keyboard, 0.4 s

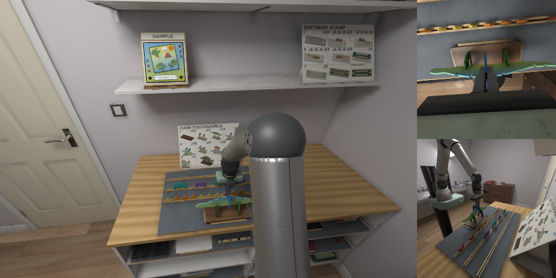R 91 627 501, 1 100 0, 99 -1 12, 3. Base. Camera 1603, 0 55 84, 100 0 0

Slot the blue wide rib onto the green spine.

> f8 x3
